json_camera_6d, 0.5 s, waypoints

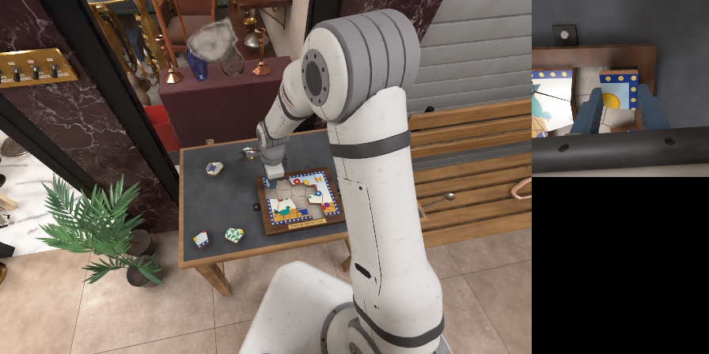R 17 11 813, 0 55 83, -24 -81 53, 38. Base. Head 26 57. Camera 739, 0 -55 -84
{"arm": {"position": [0.017, 0.011, 0.813], "rotation": [-0.970, 0.200, -0.137, -0.243, -0.810, 0.535], "gripper": 0.038}, "base": [0.000, 0.000, 0.000], "head": [0.460, 0.988]}

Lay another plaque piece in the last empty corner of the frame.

{"arm": {"position": [0.017, 0.018, 0.825], "rotation": [-0.971, 0.193, -0.138, -0.237, -0.812, 0.534], "gripper": 0.034}, "base": [0.000, 0.000, 0.001], "head": [0.457, 0.988]}
